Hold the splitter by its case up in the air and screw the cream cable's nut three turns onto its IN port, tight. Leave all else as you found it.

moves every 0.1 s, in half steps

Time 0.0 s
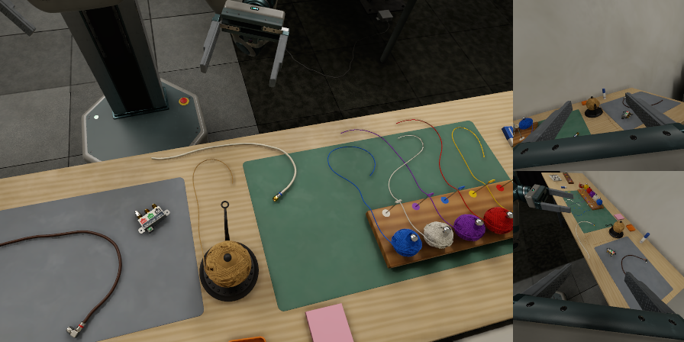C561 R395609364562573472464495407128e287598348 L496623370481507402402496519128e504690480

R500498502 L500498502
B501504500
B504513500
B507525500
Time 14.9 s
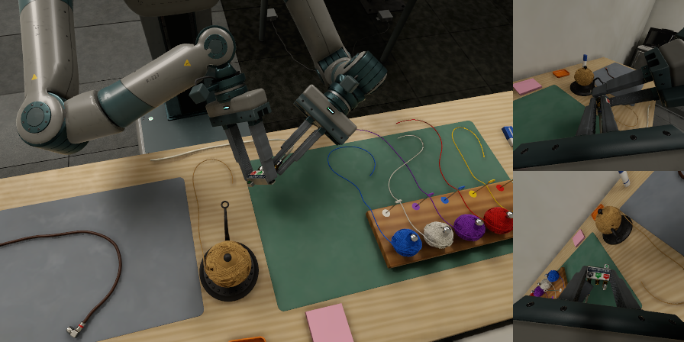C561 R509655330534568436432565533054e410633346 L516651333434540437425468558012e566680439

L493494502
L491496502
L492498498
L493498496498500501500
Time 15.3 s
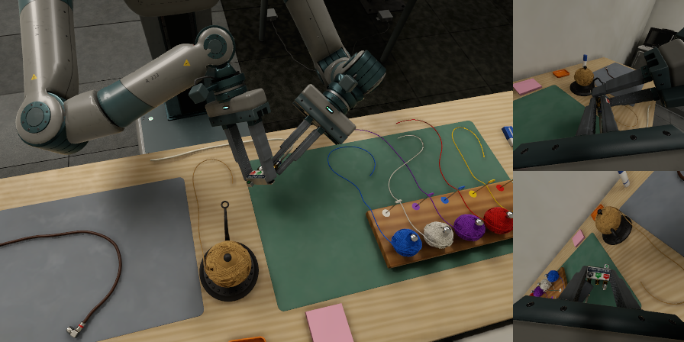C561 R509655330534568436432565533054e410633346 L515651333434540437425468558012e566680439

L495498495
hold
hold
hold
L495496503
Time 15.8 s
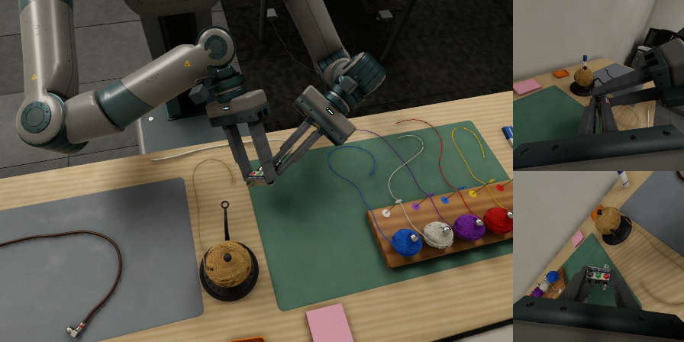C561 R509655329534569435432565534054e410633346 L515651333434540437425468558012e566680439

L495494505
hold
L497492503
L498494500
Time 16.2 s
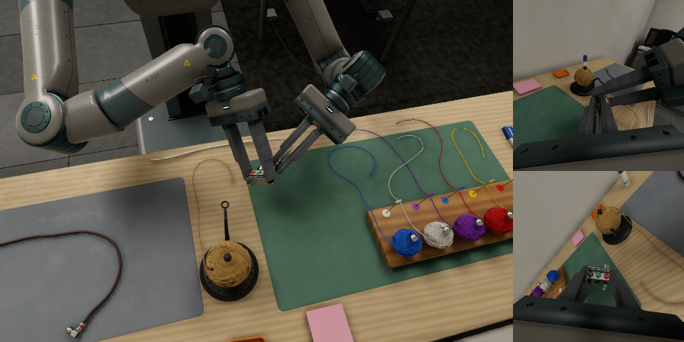C561 R509655330534568436432565533054e410633346 L515651334434540436425469558012e566681439

L500494498
R500500502 L501498496
hold
L500500498
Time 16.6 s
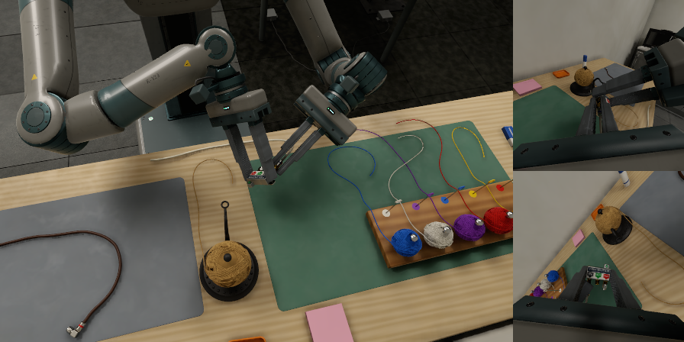C561 R509655330534569436432565533054e410633346 L516651333433539437425468559012e566680439

L498502500
L496502501
L493502502
L491500502
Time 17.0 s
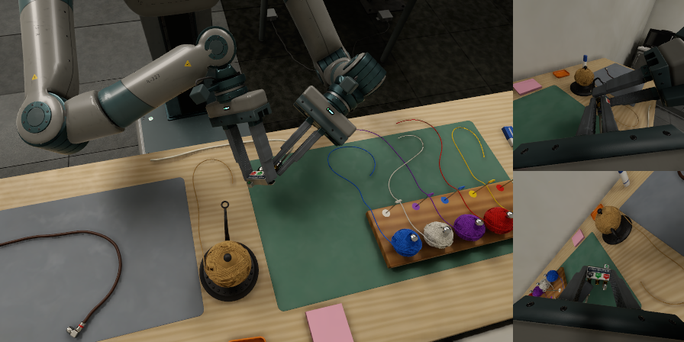C561 R509655330534569436431565533054e410633346 L516652333434539436425468558012e566681440

L491496504
L491494504
L493492502
L494494499
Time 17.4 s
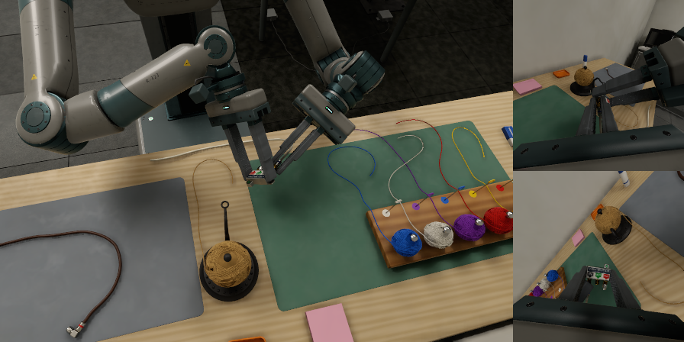C561 R509655330534569436432565533054e410633346 L515651333434540436425469558012e566681440

L495496495
hold
hold
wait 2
L493494502
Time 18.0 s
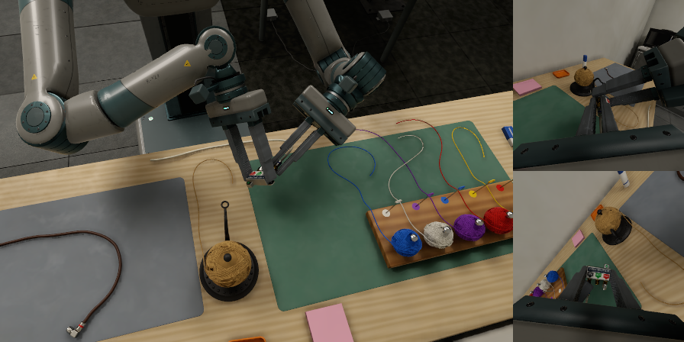C561 R509655330534569436432565533054e410633346 L515651333434540436425468558012e566680439

L495494505
L493496504
L493500504
L494502501
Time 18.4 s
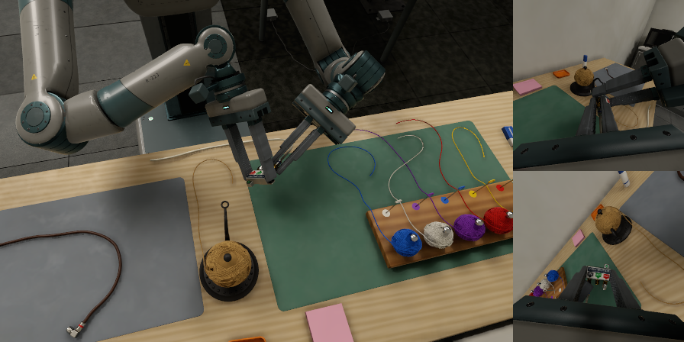C561 R509655330534569436432565533054e410633346 L515651333434540436425469558012e566681440

L496504499
L499502498
L499500498
L500498498
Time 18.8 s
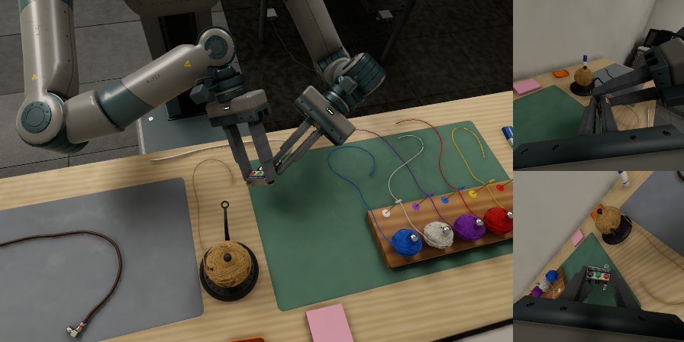C561 R509655330534569436431565533054e410633346 L516652333434539436425468558012e566681440

L500496498
L500492498
L500490500
L498490501
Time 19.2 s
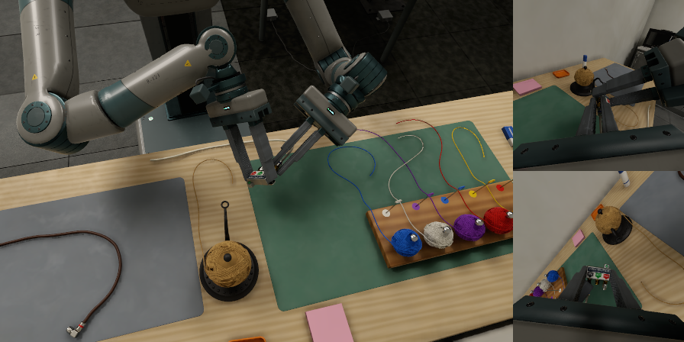C561 R509655330534568436432565533054e410633346 L516651333433539437425468559012e566680439

L495492503e491502494
L493494504
L491496504
L492498498
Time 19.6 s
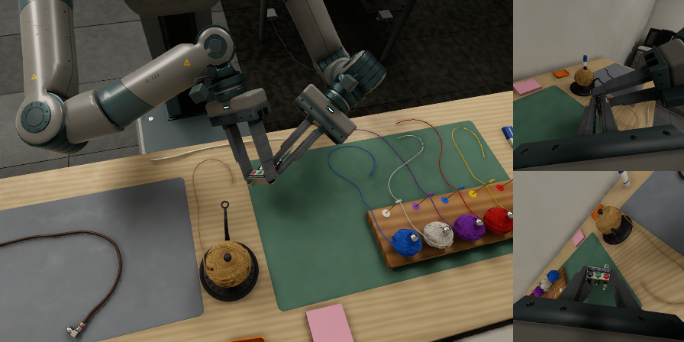C561 R509655330534568436432565533054e410633346 L516651333434540436425468558012e565681439

L493498494
hold
L495498497
hold
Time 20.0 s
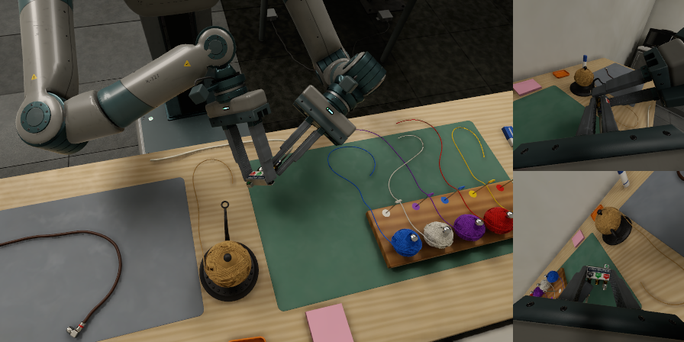C561 R509655329534569436432565533054e410633346 L515651333434540436425468558012e565681439

hold
L493498502
L492496506
L495494505
L495492503
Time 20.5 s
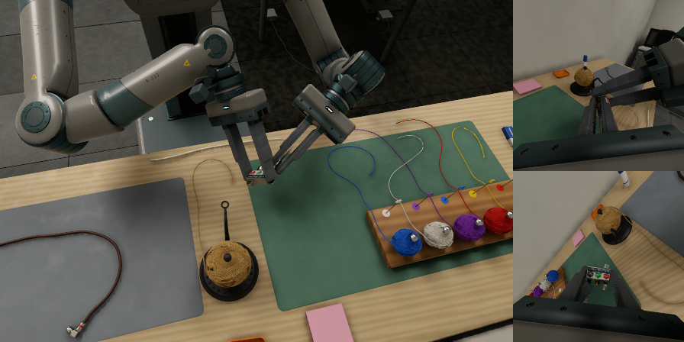C561 R509655330534569436432565533054e410633346 L515651334434540436425469558012e565681440

L498492500
L500494498
L501496496
L501498496
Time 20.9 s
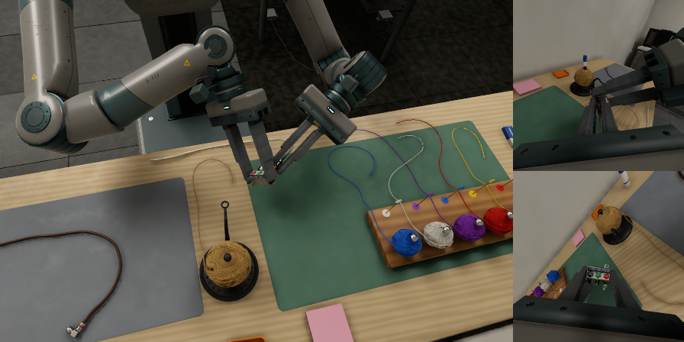C561 R509655330534568436432565533054e410633346 L516651333433540437425468559012e566680439

L501500496
L499502498
L496504499
L494504501
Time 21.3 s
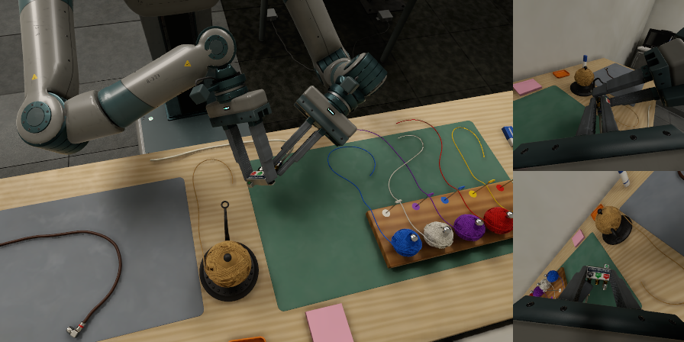C561 R509655330534569436432565533054e410633346 L516651333433539436425468559012e565681439

L491502502
L491500504
L490496506
L491494504
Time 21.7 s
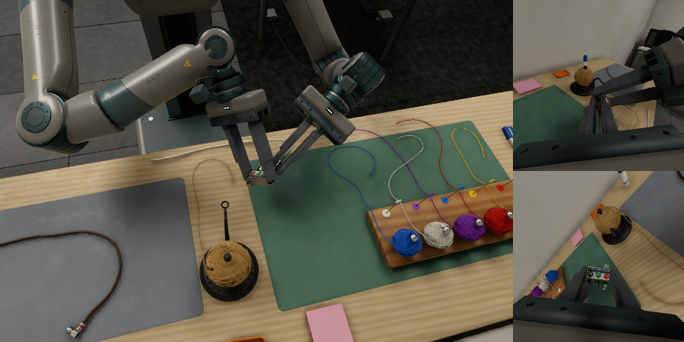C561 R509655330534569436431565533054e410633346 L515651333434539436425468558012e565681440

L492494500
L495494495
L495496495
hold
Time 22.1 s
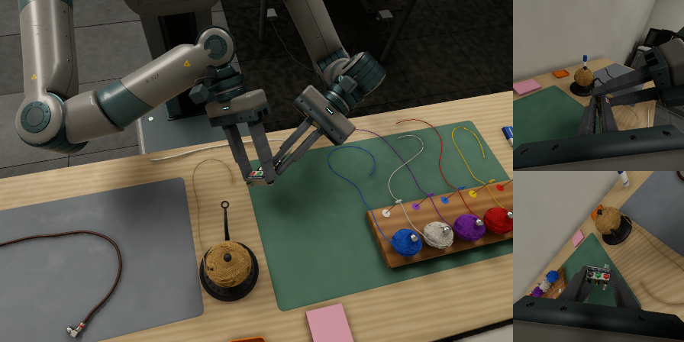C561 R509655330534569436432565533054e410633346 L515651333434540436425468558012e565681439

hold
hold
L496496501492496492500
L498498501484492482500
L496498501475490475500
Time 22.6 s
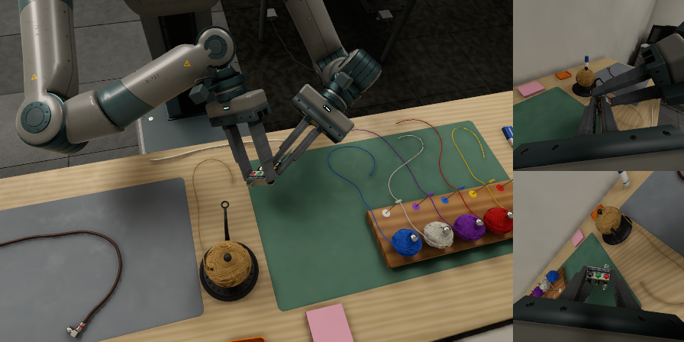C561 R509655330534569436432565533054e410633346 L516651333438540432422476558012e565681440

L496496501473490475500
L494496501478492482500
L494496499484492490500
hold
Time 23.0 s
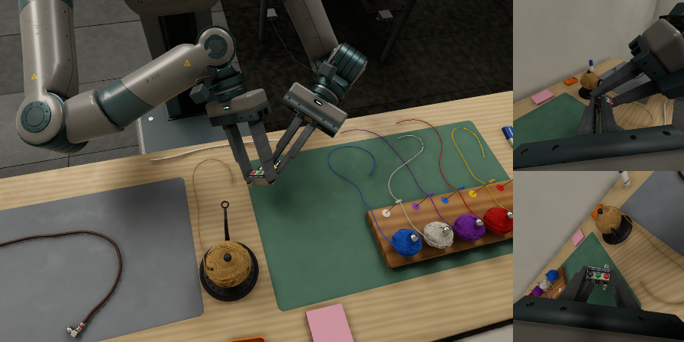C561 R509655330534569436431565533054e410633346 L515651333445537425417491556012e564684444

hold
hold
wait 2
L496498499492498492500
L496498499486496482500
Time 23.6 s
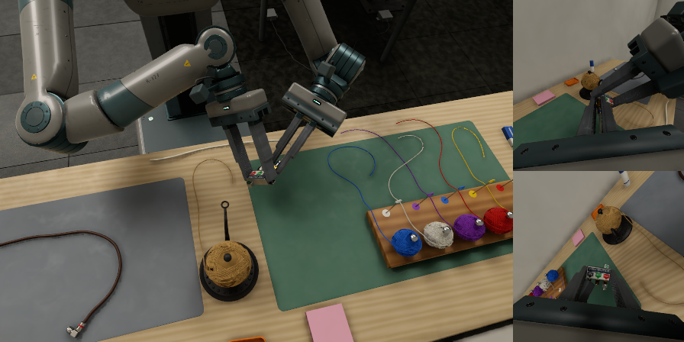C561 R509655330534569436431565533054e410633346 L515651333446537424417493555012e563684445

L496496499479494476500
L496496499477492474500
L496496499476492474500
L496498501476492474500
